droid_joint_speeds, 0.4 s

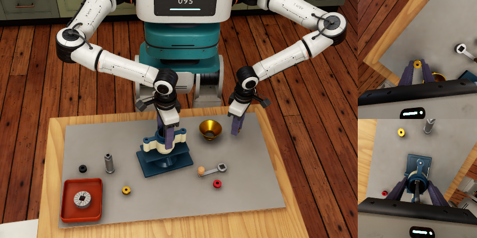R joints 88 24 -99 97 -93 81 -34, 444 -70 139, 0 0 -100, -95 -30 0, 68. L joints 93 46 -124 122 -107 63 138, 344 198 57, 0 0 -100, 85 -53 0, 26. Torso joints 386. Base. Camera 1342 -95 1254, -66 5 -75, 4 100 3

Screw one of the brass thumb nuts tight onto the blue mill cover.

[-0.07, -0.01, -0.04, -0.03, -0.07, -0.06, 0.00, 0.55, 0.00, 0.00, 0.00, 0.00, 0.00, 0.00, 0.00, 0.99, 0.000, 0.000, 0.000, 0.000]
